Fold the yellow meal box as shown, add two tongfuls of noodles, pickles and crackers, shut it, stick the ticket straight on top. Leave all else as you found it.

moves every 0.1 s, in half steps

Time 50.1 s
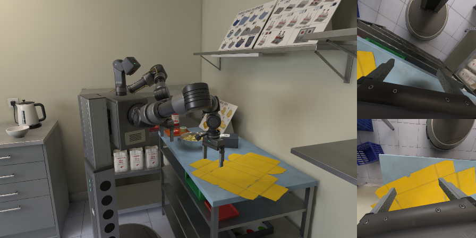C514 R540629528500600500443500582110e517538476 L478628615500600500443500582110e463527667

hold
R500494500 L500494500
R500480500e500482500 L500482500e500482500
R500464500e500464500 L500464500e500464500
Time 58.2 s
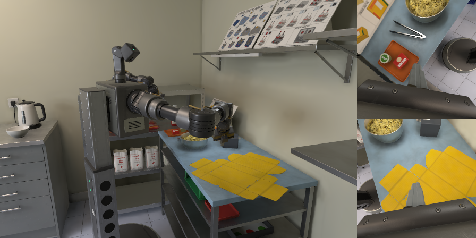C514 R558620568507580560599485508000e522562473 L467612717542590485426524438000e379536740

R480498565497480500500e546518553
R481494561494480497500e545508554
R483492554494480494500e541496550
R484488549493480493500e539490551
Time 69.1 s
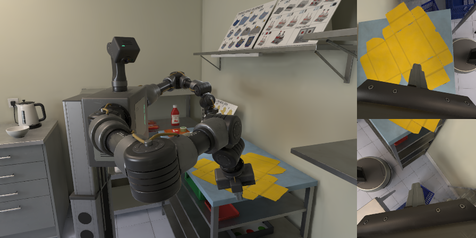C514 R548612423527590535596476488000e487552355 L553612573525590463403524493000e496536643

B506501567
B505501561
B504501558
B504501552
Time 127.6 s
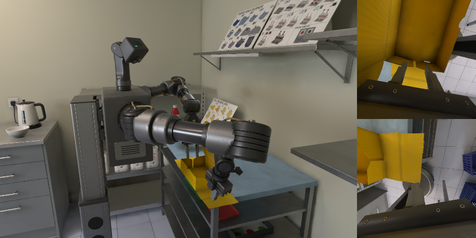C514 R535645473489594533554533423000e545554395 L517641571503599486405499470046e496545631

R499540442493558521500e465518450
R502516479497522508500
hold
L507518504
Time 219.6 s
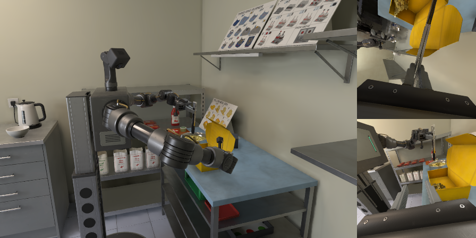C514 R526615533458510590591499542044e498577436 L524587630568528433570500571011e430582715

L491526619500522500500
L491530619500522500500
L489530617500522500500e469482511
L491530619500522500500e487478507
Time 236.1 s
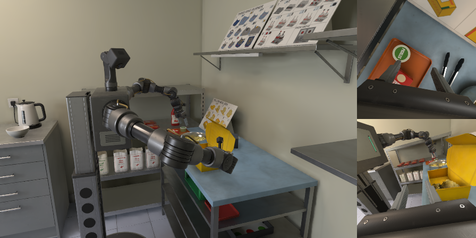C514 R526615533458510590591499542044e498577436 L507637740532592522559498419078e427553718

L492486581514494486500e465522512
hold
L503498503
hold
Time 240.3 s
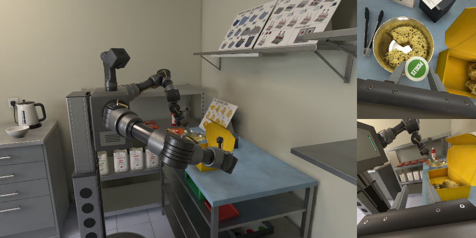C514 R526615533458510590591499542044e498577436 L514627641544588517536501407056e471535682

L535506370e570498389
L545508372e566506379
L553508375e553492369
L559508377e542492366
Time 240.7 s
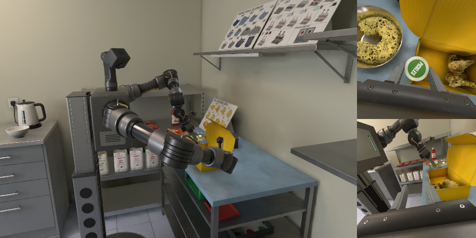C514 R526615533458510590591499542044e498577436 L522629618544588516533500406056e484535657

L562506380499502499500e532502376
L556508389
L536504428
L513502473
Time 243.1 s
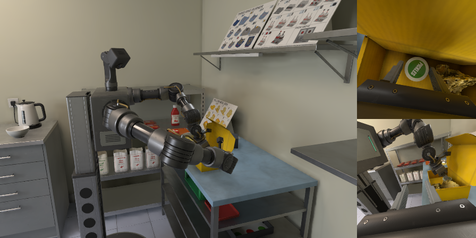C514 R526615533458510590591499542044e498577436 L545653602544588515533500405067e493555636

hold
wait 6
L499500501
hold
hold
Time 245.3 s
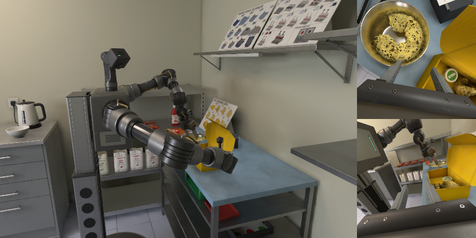C514 R526615533458510590591499542044e498577436 L519631637533591526567496426076e481534664

L455510637496460504500e445506604
L455510640493460504500e437506601
L455512637493460504500
L457508635494460503500
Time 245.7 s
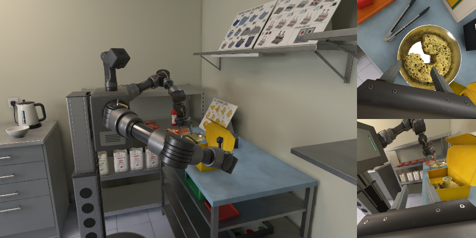C514 R526615533458510590591499542044e498577436 L510633665523593529585495448076e469536685

L457508635496460504500
L458508634496460504500
L458510634494460506500e426514564
L457510638494460503500e427516557
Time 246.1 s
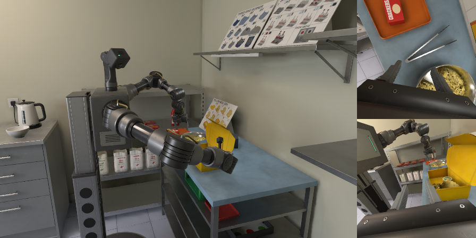C514 R526615533458510590591499542044e498577436 L501635693511595530597497474076e453540702

L457510635494460503500e429514550
L457510635494460503500
L458508634496460504500
L458508634496460504500
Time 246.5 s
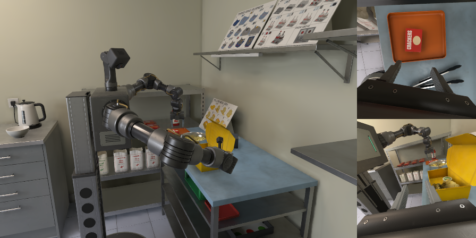C514 R526615533458510590591499542044e498577436 L493637721500596528600499503076e440543711

L459508624496464504500
L473506580497476503500
L490502532500490500500
hold
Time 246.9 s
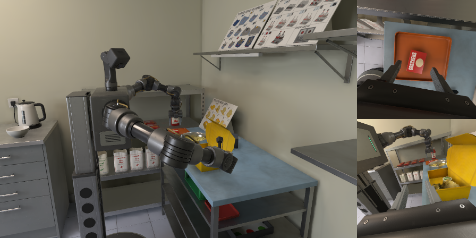C514 R526615533458510590591499542044e498577436 L488638735495597525599500517076e436547713

L501498496
hold
hold
L500542506500502500500
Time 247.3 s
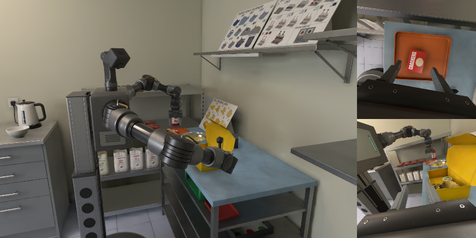C514 R526615533458510590591499542044e498577436 L488638734496597526599500517076e436547713

L501582510e510560504
L500592511e510570504
L500570511
L499538507
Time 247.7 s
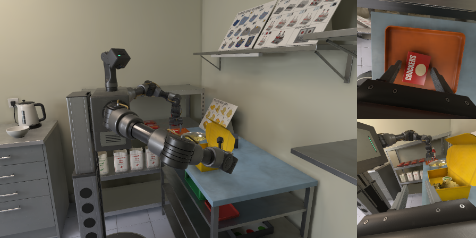C514 R526615533458510590591499542044e498577436 L488655737495597525599501516076e438558714

hold
hold
L499498499500500500475
L500500500
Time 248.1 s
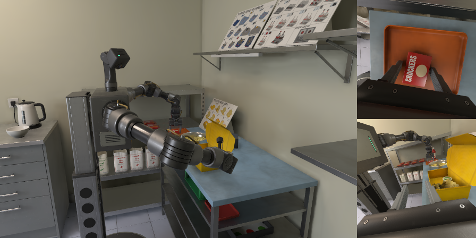C514 R526615533458510590591499542044e498577436 L488655737496597526599500516065e438559714

hold
hold
hold
hold
L500466497500500500496
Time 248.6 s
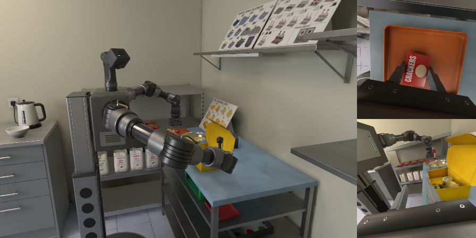C514 R526615533458510590591499542044e498577436 L488655737496597526599500516054e439559714

L503430489
L512400463
L520396435500504500500
L530412405500518500500e519436482
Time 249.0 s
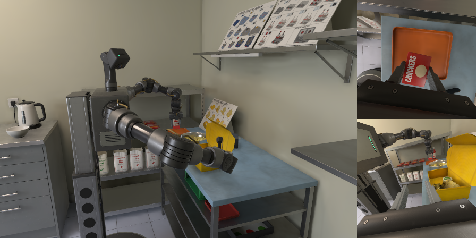C514 R526615533458510590591499542044e498577436 L489641732496597526599499516054e437550714

L533440386500534503500e527440476
L534468369500548503500e536458473
L532490364499556501500e538478473
L534500363499560501500e544484471
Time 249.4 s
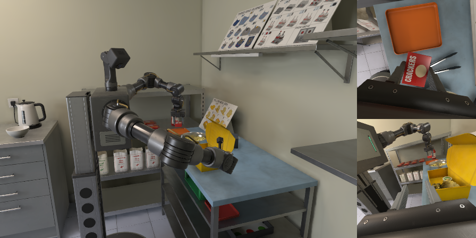C514 R526615533458510590591499542044e498577436 L497630705504596526599500485054e443541709

L534502363499562501500e553486465
L534502360497562500500e558490459
L535500359499562499500e560490455
L535500362499562499500e564490445
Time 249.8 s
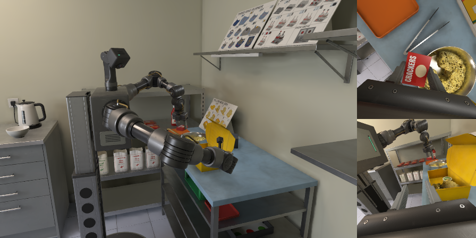C514 R526615533458510590591499542044e498576436 L504630678514596522584500445054e454538700

L532500362500564500500e567488437
L532500364499562501500
L534502363499560501500
L536502366497554500500
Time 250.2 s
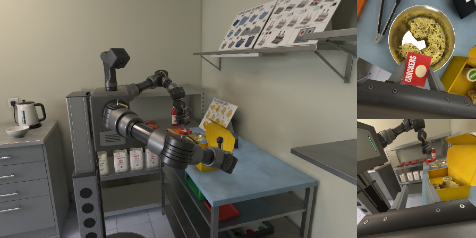C514 R526615533458510590591499542044e498577436 L510630650522597514552501415054e468537687

L539504366499548499500
L543508367499530499500e564500400
L545510369
L546512370
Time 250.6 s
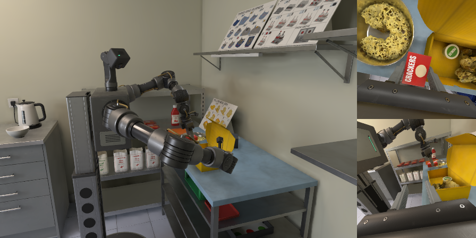C514 R526615533458510590591499542044e498577436 L519632623524597508532500405054e481537667

L545512377
L529508421
L510502470
hold
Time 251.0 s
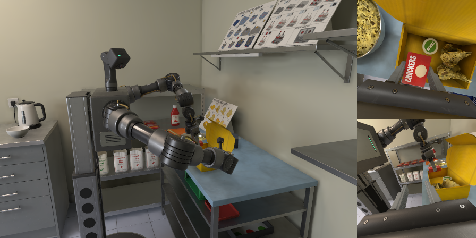C514 R526615532458510590591499542044e498577436 L525634605524597508532500405054e488540651

hold
hold
hold
L501500499
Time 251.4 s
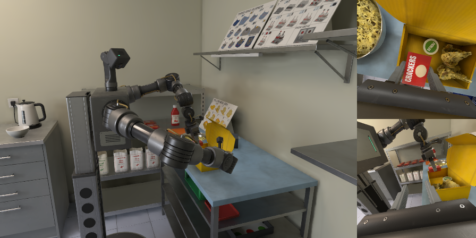C514 R526615533458510590591499542044e498577436 L525633606525597508532499405054e487540651

L501500499
hold
hold
hold
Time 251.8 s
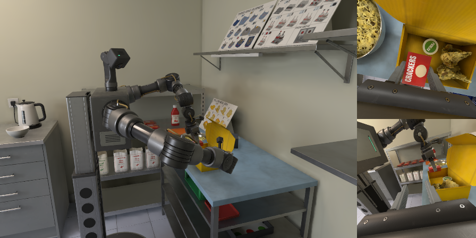C514 R526615533458510590591499542044e498577436 L525634606525597508532500405054e488540651

R500500500
hold
L500520503
L503558506
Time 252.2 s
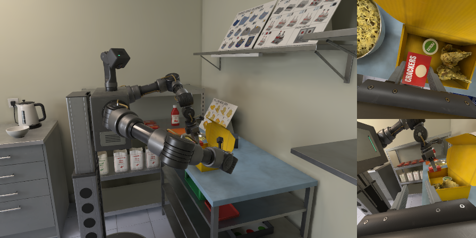C514 R526615533458510590591499542044e498577436 L525635606525597508532500405054e488541651

L506584506
L506586506
L504570504e509546492
L501554501
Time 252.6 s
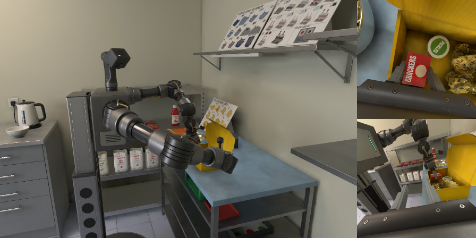C514 R526615533458510590591499542044e498577436 L526649607524597508532500405054e490553650

L500534500500502500510
L497516500500502500508
L500502500
hold
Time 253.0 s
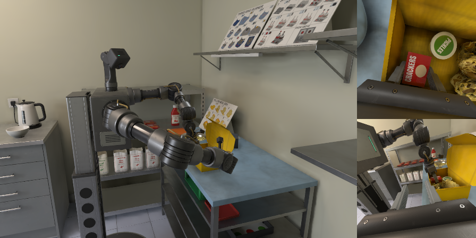C514 R526615533458510590591499542044e498577436 L526656607524597508531500405054e491556650

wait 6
L499500501
hold
hold
hold
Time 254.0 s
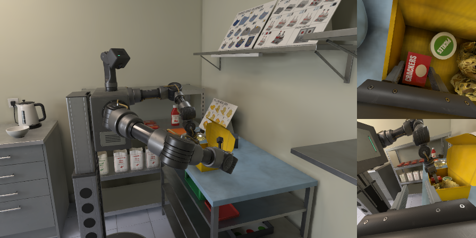C514 R526615533458510590591499542044e498577436 L526655607525597508531500405061e490556650

R544486516 L497462500
R585472532496500499500 L494420500500498500500
R604466546477500491500 L487386504
R600470550453502484500 L474382517
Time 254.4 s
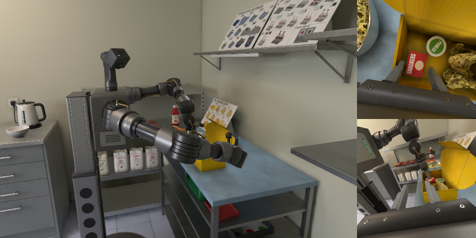C514 R540611538458516589590500543044e506573445 L525642607525597508532500405062e489546652

R597468556434506475500 L466398556
R596468557422508470500 L460424599e447436592
R596472560418508468500 L467448628
R597474559417506470500 L478458634500502500482
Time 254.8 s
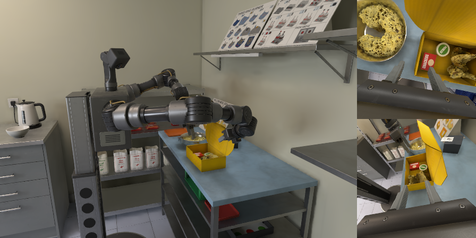C514 R559605549468562571592503538044e518545470 L518625624525596508532500405062e479533668

R596476554420506470500 L498460626500504500500
R590474549424508471500 L515458612500510500500
R562478534448506478500 L533458577500540500500
R527488516475502488500 L548460537497578497500e457492545
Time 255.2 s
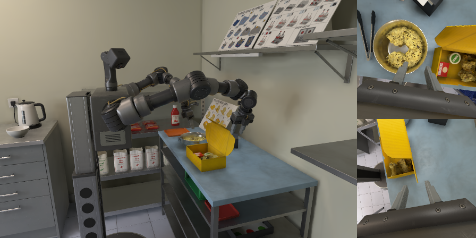C514 R576600559484593534595504532044e519530513 L520617646526596504520499402044e466531686

L561460508496602496500e474494525
R503502492 L571456492497608494500e494494503
L574456489496608493500e514492480
R500500503 L575458493494608494500e531486455
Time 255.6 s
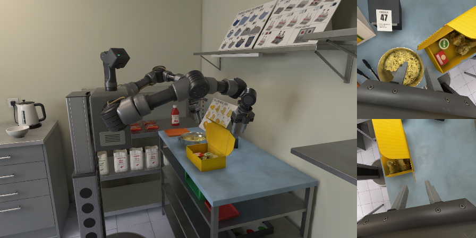C514 R577600558486594531595504532044e518530515 L534608646524596482449497414044e464529688

L572460496494608494500e550480425
L571460495494606494500
L551468492496574496500
L524484490499534496500
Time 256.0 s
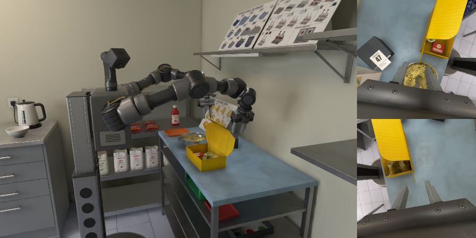C514 R577600559486594531595504532044e518530516 L547601645508594467407496465044e475526670

L503496497
hold
hold
hold
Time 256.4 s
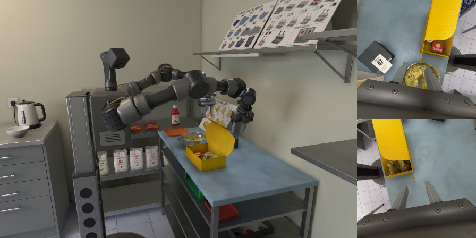C514 R576600559486594531595504532044e518530516 L547600646508594467405497468044e475526669

hold
R503502494 L503500494
R501502496
hold
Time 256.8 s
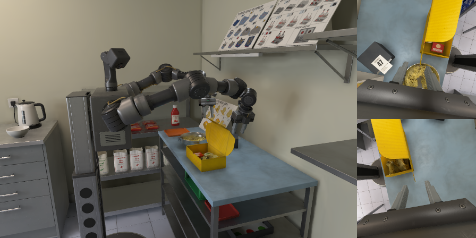C514 R577601558486594531595504532044e518530515 L548601644508594467405497468044e475526669

hold
hold
R500502500 L499504496
R491522506 L496522487
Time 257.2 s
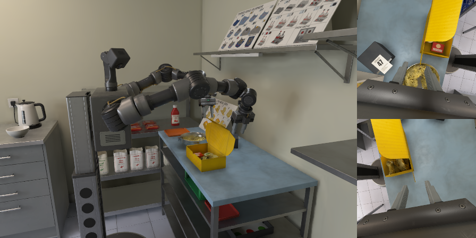C514 R577601558486594531595504532044e518530515 L548601645508594467405497468044e475526669

R483542511 L490544479
R479556515500498500500 L487556473499498501500
R480552514501498499460e510526487 L489554474499498501460
R487534510501498499460e509524494 L493534482500498500460
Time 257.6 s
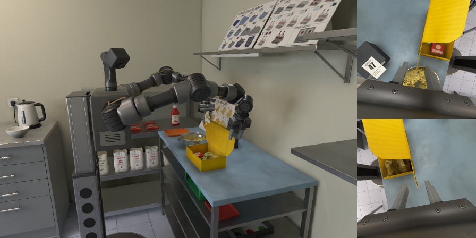C514 R574609561485594531594504533044e520534513 L546609640508594466406496467044e476531672

R494512503500500500462e504512499 L496514493500500500460
Re500498500 L499498499500500500460
hold
R500500500
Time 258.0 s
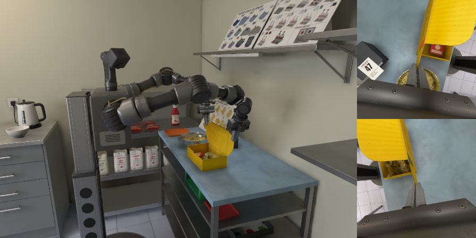C514 R573612561486594531594504533001e520535513 L545612639508594467406496467001e476532672

L500500500
R494500497 L496500499
R490500496 L490500496
R486500494 L486498494
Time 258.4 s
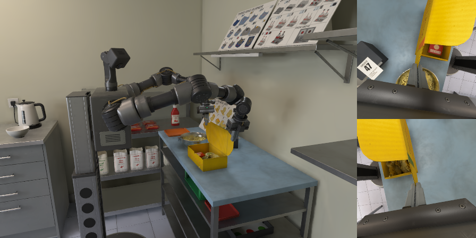C514 R572612561486594531594504533001e520534511 L545612639508594467406496467001e476532673

R484500493500504500500 L483498494500496500500
R479500493500524500500 L480498491500474500500
R473500493500552500500 L476498487501448501500
R460500497497582500500 L469498477501416501500
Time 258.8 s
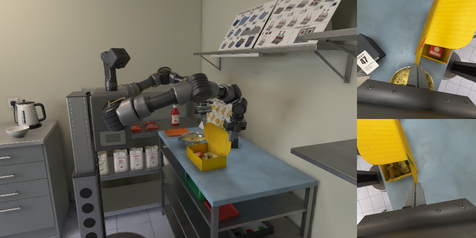C514 R568612560492594532599503516001e520532501 L541612637514594470413497451001e472531679

R453500504497606500500 L468498467504396501500
R453500515497618500500 L475498457504384501500
R457500525499622499500e497494503 L486498452503380500500e530484448
R467502532500616497500 L498502449501384499500e546482418
